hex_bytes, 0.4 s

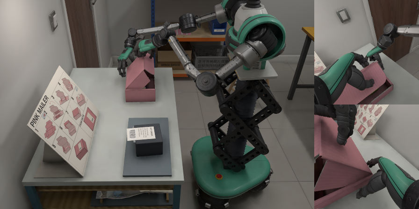R -154 844 1499, 27 92 -28, -69 -2 -73, 94, tips 14 -8 124, 23 101 125, 6 102 125, -10 40 66, -21 39 60. L -65 721 1455, -9 94 34, 98 15 -16, 48, tips 17 -16 124, 23 -79 125, 6 -79 125, -10 -40 65, -21 -39 59. Base. Camera 901, 0 58 81, 100 0 0

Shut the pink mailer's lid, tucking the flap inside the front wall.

8008008008008008000618008008008008008008008008008008008008008008007C68548BAAD06B68FAA2A80972D7EC7F18527F18008527E48018027E08018017DE800800800
